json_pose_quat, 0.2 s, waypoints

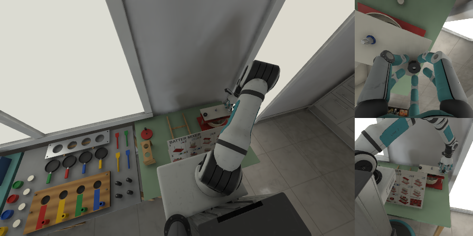R 509 -429 979, 0 0 -100, -57 -82 0, 45, tips 0 -31 146, 28 -11 146, 19 23 146, -16 26 146, -29 -8 146. Base. Camera 11 163 1795, 54 -16 -83, -28 -96 0
{"arm": {"position": [0.509, -0.429, 0.979], "rotation": [0.001, -0.954, 0.301, 0.002], "gripper": 0.045, "thumb": [0.000, -0.031, 0.146], "index": [0.028, -0.011, 0.146], "middle": [0.019, 0.023, 0.146], "ring": [-0.016, 0.026, 0.146], "little": [-0.029, -0.008, 0.146]}, "base": [0.000, 0.000, 0.000]}

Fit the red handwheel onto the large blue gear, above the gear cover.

{"arm": {"position": [0.510, -0.420, 1.003], "rotation": [0.001, -0.952, 0.308, 0.000], "gripper": 0.065, "thumb": [0.000, -0.042, 0.147], "index": [0.040, -0.013, 0.147], "middle": [0.025, 0.033, 0.147], "ring": [-0.025, 0.034, 0.147], "little": [-0.040, -0.013, 0.147]}}
